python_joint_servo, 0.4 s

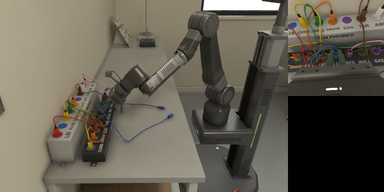R joints -33 34 86 -51 30 72, 673 242 80, 71 -1 -71, -1 -100 0, 13. Torso joints 253. Base. Camera 494 1053 567, -1 -89 -46, -100 1 0
arm.servo_j([-0.572, 0.597, 1.495, -0.891, 0.526, 1.253])
arm.gripper.move(0.013)
torso.move(0.253)
base.move(0.000, 0.000, 0.000)

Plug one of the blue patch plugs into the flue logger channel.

arm.servo_j([-0.572, 0.607, 1.512, -0.944, 0.508, 1.309])
arm.gripper.move(0.000)
